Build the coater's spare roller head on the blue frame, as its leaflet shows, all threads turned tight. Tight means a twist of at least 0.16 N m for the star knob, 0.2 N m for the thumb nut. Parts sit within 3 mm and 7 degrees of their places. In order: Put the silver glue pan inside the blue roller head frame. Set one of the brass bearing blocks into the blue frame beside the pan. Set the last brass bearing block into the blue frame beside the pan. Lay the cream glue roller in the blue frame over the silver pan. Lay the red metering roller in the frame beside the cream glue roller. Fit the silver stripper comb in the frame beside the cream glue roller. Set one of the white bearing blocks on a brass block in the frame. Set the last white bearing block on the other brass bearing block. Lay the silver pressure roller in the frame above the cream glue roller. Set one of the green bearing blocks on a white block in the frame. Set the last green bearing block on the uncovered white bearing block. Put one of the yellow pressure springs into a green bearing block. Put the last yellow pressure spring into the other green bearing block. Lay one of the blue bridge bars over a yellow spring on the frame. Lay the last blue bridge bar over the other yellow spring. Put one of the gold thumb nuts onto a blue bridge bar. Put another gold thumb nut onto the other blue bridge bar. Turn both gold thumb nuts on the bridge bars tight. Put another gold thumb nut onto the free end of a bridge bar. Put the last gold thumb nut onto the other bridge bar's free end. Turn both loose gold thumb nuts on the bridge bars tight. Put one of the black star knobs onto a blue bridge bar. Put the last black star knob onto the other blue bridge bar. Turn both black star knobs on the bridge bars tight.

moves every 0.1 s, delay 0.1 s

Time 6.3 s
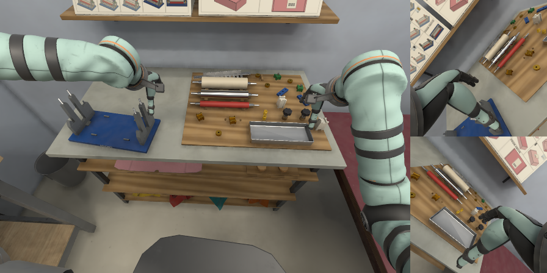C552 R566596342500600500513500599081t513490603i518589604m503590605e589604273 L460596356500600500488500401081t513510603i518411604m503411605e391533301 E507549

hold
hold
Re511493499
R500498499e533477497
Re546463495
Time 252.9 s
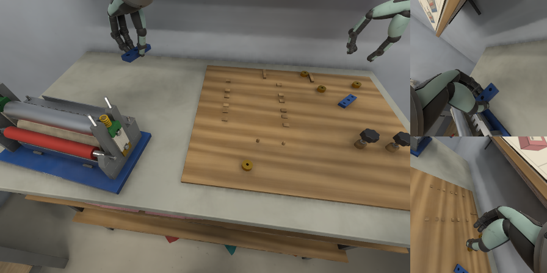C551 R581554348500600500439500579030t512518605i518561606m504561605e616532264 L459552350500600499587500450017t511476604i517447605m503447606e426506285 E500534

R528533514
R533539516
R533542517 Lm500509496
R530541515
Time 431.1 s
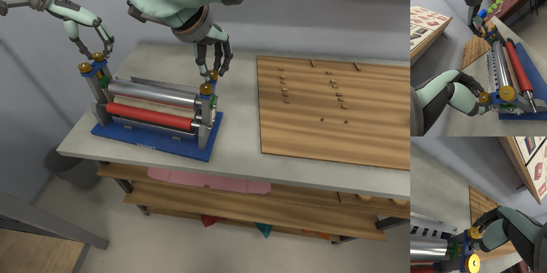C551 R500560338506600498571497570022t509523604i520557606m503557605e546505285 L433560358501600499403501475024t512481605i518443605m504446604e400540288 E500534

Rt502496500i498504499m500503500 Lt500502500i500497500
Rt503498501i498501500 Lm500497501
Lt500499500i500499500
hold
hold
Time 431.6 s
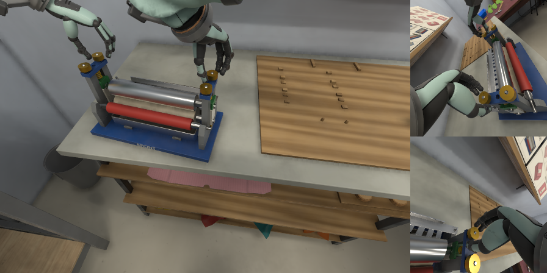C551 R500560338506600498571497570031t512517605i518561605m503560605e546505285 L433560358501600499403501475031t512483604i518440605m504440605e400540288 E500534

R501498499500491500500 L501498498500491500500m500499500
R501497498500479500500 L501497498500479500500
R501497497500465500500 L501495498500465501500
R501497497500454500500 L501495498500454501500
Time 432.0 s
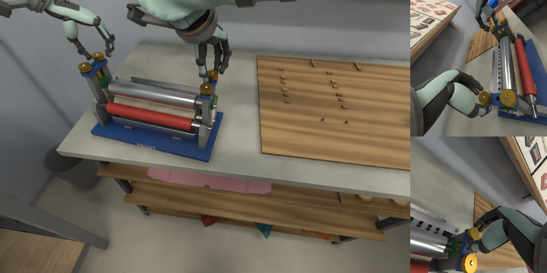C551 R500559338506600499553497585031t512517605i518561605m503560605e551506286 L433559358501600499411500453031t512483604i518439605m504439605e396541285 E500534

R502497498500449501500 L502496498501450500500
R503498498500448501500 L502498498501449499500
R503500498500448500500 L502500499500448499500
R502501499500450500500 L502501499500449499500
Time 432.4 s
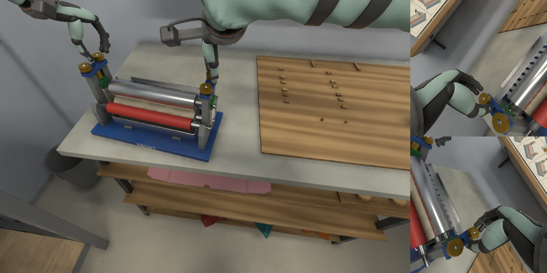C551 R500559338505600504479498598031t512517605i518561605m503560605e572517290 L433559358500600500469500405031t512483604i518439605m504439605e387537277 E500534

R502501499500458501500 L501500499501458500500
R501501499500468501500 L500499499501469500500
R500500499500482501500 L500499499500482500500
R500499499
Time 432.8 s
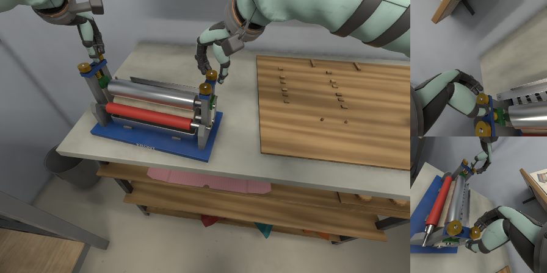C551 R500560338502600506430497571031t512517605i518561605m503560605e583530290 L433560358500600501524501403031t512483604i518439605m504439605e390531278 E500534

L500498498
hold
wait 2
Rt500506500i500495500m500496500 Lt500496500i500504500m500504500
hold
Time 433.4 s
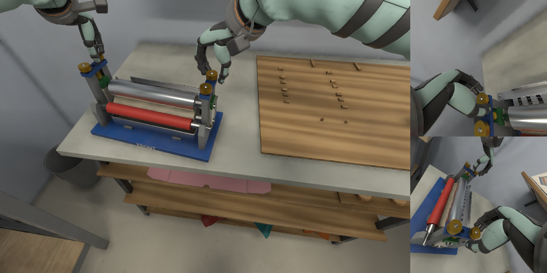C551 R500560338501600506428497570031t512517605i518561605m503560605e583532290 L433560358500600501527501404031t512483604i518439605m504439605e391530279 E500534

Rt500506500i500495500m500496500 Lt500496500m500504500
Ri500499500m500501500 Lt500497500i500504500m500504500
Rt501506498i500495499m500498499 Lt500497500i500504500m500504500
Rt502516495i500489497m500495499 Lt500502500m500504500
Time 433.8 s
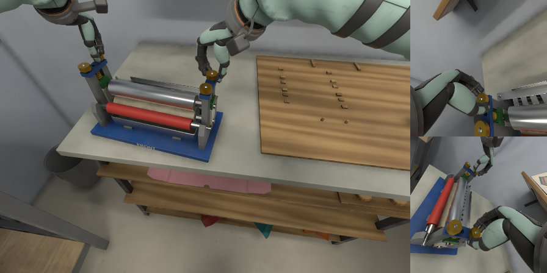C551 R500560338501600506429497570022t513524605i518558606m503558605e584531290 L433560358500600501527501404023t512479604i518444605m504443605e391530279 E500534

Rt502523490i499483494m500492497 Lt501493498i500503499m500501499
Rt502521491 Lt502482495i499509497m500504498
Rt502521491i499483494m501491497 Lt503472490i499515494m500507497
Rt501521491i500482494 Lt503473490m500508497
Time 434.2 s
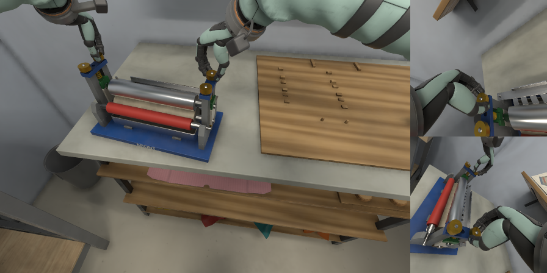C551 R500560338501600506428497570016t514528603i517556605m503556605e583532290 L433560358500600501527501404019t513477604i518447604m504445605e391530279 E500534

Rt501523491i500481494m501490497 Lt503473489i499516494m500511496
Rt501524489i499481493
R501498499500513500500 L500498499500512500500
R500498499499533499500 L500498499500533500500m501510496
R500498499499547499500 L499498499500547500500t503474490
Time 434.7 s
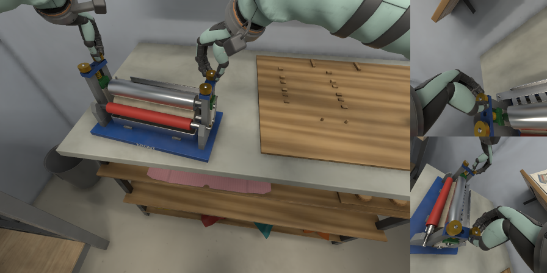C551 R500560338502600506434497575016t513528603i519556605m504557605e583530290 L433560358500600500519500402016t512476604i516449604m503446605e390531278 E500534

R501499500500552500500t504523490m500488496 L499498499500552500500t500477491i501514495m501507497
R503498501501553500500t508523490i498484494m500487495 L500498499501552500500t496480492i501513495
R504498501501553499500t511522491i497486495 L501498499501552500500t491483494i501512496m501504499
R506498500501548499500t514520492i496488496 L501498499500547500500t486487495i501511496m501503499
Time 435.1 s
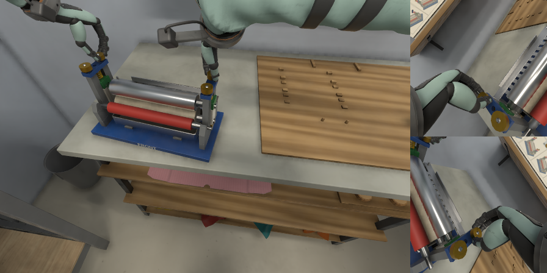C551 R500560338505600502502498600013t505529602i521552604m503558606e570516290 L433560358500600500448500415011t523472603i516447605m503449604e388538278 E500534

R507497500501539499500t516519493i496491497 L501498499500539500500t483490496i501512495m501502499
R508497499500526499500t511516494m500490497 L500497500501525500500t490493498i500507498m500501500
R508497498500513499500t511515495i496492497m500491497 L500497500501511500500t490496499i500505499
Rt511514495i496493497 Lt489497499i500505498
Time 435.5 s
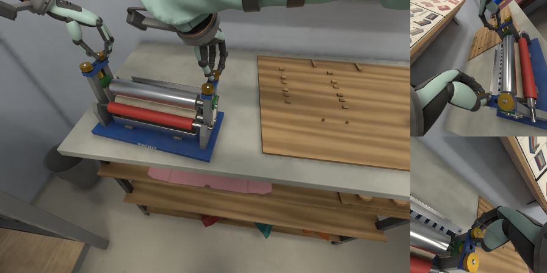C551 R499560338505600499554498584013t503529602i521551604m503559606e553507287 L435560358502600500410501456005t525467601i518449604m503449604e395541284 E500534

Rt507513496i497494498m500491497 L500498500500501501500t488500500i500506498
Rt506517494i497491497m500488496 Lt488499501i500507498m500503499
Rt506519493i497489496m500487496
Rt503510497i498495498m500493498 Lt490501502i500505499m500501500
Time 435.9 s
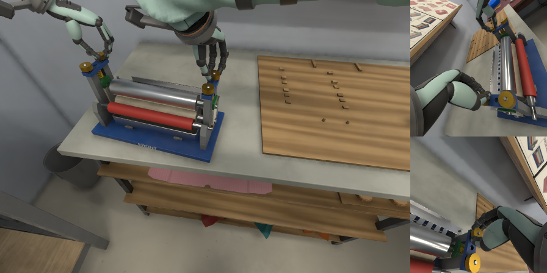C551 R499560338506600499557498582013t509530603i520550604m503560606e552507286 L435560358501600500409501458003t527465601i518449605m503450604e396541284 E500534

Rt500499500i500500499m501500500 Lt489508503i500499500m500496501
Ri500501500m500501500 Lt488515503i500493500m500491501
Rt500498500i499502500m500502500 Lt488517503i500491500m500490500
Rt500498500i498502500m499502500 Lt486520503i500492500m500493500
Rt499500499i498500499m500503500 Lt484520502
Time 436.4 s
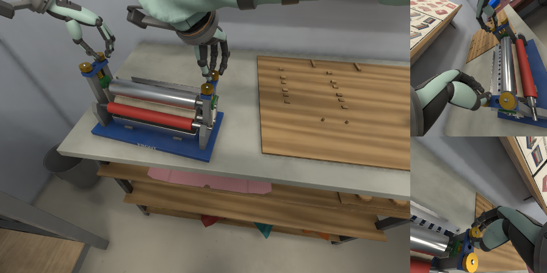C551 R500560338506600499557497582020t509525604i522555605m504561606e552506286 L434559358501600500409501458013t525468602i518444605m503443605e396541284 E500534

Rt501494500i499503500 Lt483520501
Rt503493501i498505500m500500499 Lt481520501
Ri497505500m500498499 Lt482522501
R498499500 Lt480524501
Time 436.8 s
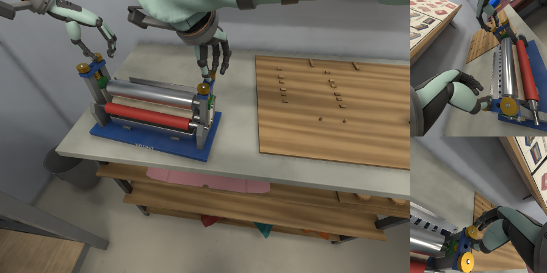C551 R500560338506600499558497582027t510522603i520558605m504563606e550506287 L434559358501600500409501458021t523473602i518439605m503440605e394541285 E500534

Rt502498501 Lt478525500
Ri500500501m500499500 Lt476526500
Rt501499500 Lt474527499
Lt473527498
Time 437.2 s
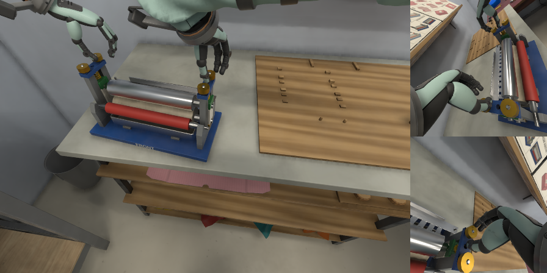C551 R500560338506600499558497582031t512518605i518561605m503562605e550507287 L434559358501600500409501458024t521476603i518439605m503440605e394541285 E500534

Lt471528497
Lt470529496
Lt469530495
R495499501 Lt469531494
R493500501 Lt469532493
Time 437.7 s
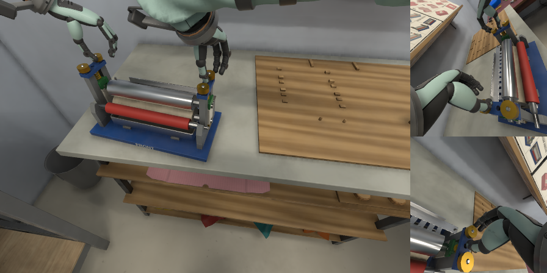C551 R500560339506600499558497582031t513518604i518561606m503561605e549507287 L435559358502600500409501458025t520477604i518439605m503440605e394541286 E500534

R492500501 Lt469531493
Lt470530493
Lt472528493
Lt470526493
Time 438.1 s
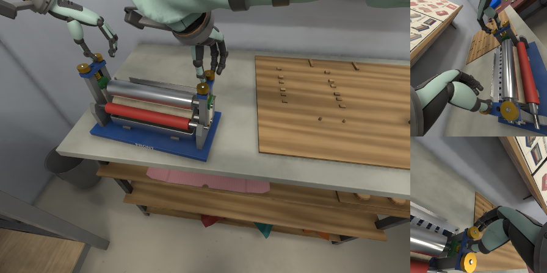C551 R498560339506600499558497582031t513518604i518561606m503561605e548507288 L435559358502600500409502458026t519478605i518439605m503440605e394541286 E500534

Lt471525493
Lt469523493
L488502502t473523495
Lt474522495
Lt475521496
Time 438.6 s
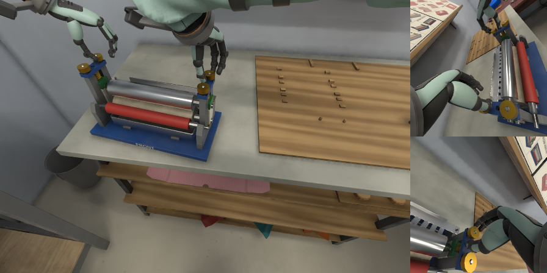C551 R498560339506600499558497582031t513518604i518561606m503561605e548507288 L435559358502600499409501458025t519477604i518439605m503440605e394542286 E500534

Lt476521496
Lt477520497
Lt478520497
Lt478520498
Lt479520498
Lt480520498
R497499500500498500500 Lt481520499
R497498500500489500500 Lt482518499
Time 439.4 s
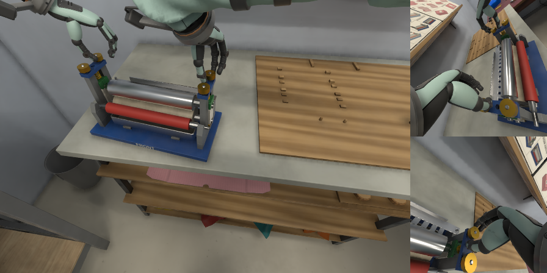C551 R499560339506600499558497582031t513518604i518561606m503561605e549507287 L434559358501600500409501458025t521477602i518439605m503440605e394541285 E500534

R499497499500479500500 Lt500499501
R502496497500468500500 Lt507490502
R503496497500459501500 Lt507489502
R502498497500455501500 Lt505492501
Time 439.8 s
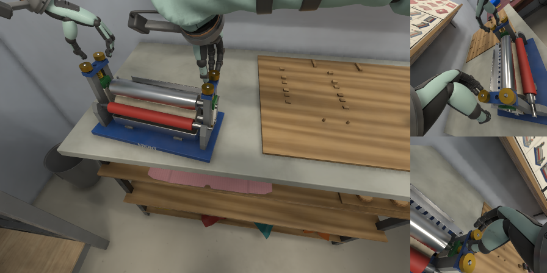C551 R499559338507600501530497595031t513518604i518561606m503561605e560510288 L433560358501600500409501458039t507490603i518439605m503440605e396541284 E500534

R501501498500456500500 Lt503496501
R500502499500464500500
R500502499500474501500
R501500499500486501500
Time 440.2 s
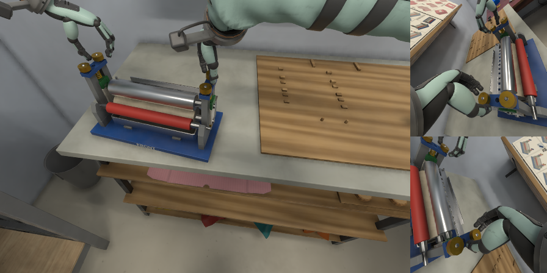C551 R498560338505600504468497595031t513518604i518561606m503561605e575522291 L433560358501600500409501459031t512483604i518439605m503440605e395541284 E500534

R501499498
hold
hold
hold
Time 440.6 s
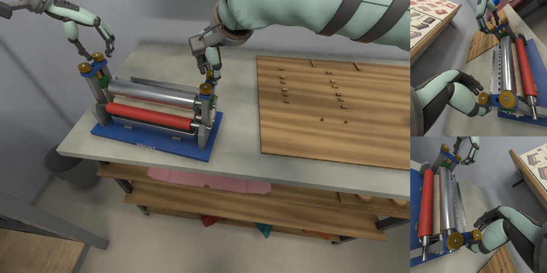C551 R499560338504600505456497590031t513518604i518561606m503561605e578525291 L433559358501600500409501459031t512482605i518439605m503440605e395541284 E500534

hold
R502498498
R504498498
R504498498
hold
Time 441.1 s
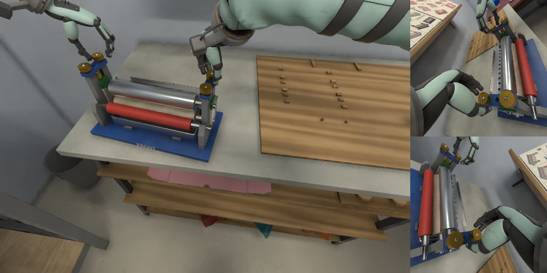C551 R499560338504600505457497590031t513518604i518561606m503561605e579525290 L433560358501600500409501459031t512482605i518439605m503440605e395541284 E500534

hold
Rt500501500i500498500m500499500
Rt500505500i500494500m500495500
Ri500494500
Ri500493500m500495500
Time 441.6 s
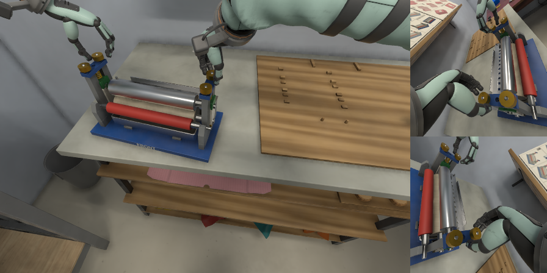C551 R500560338504600505457497590026t513520604i518557606m503559605e579525290 L433560358501600500409501459031t512482605i518439605m503440605e395541284 E500534

Rt500504500i499498500m500499500
Rt500504500i499499499
Rt500504500
Rt500501499i500494498m500498499
Rt501515495i500484496m500492498
Rt503528487i499476491m500488495
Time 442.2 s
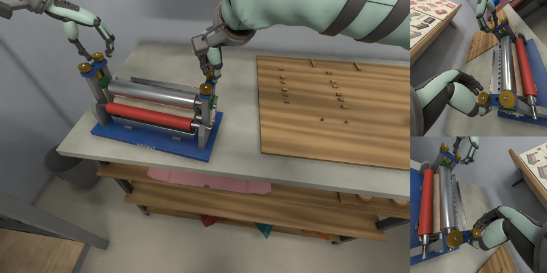C551 R500560338504600505457497590019t513525604i518556605m503557606e579525290 L433560358501600500409501459031t512482605i518439605m503440605e395541284 E500534

Rt504533483i498473488m501486494
hold
R502498498500501500500t504532483
R502498498500516500500t503531484
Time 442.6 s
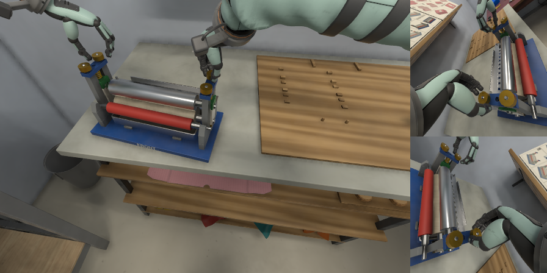C551 R500560338504600505457497590014t514527603i519553605m504555605e579525290 L433560358501600500409501459031t512482605i518439605m503440605e395541284 E500534

R501498499500537500500t502529486i497477490m500488495
R501498500500549500500t503526488i497479491m500488495
R502498500500552499500t506523490i497483493m499489496
R504498500500553499500t510520493i497487495m499489497
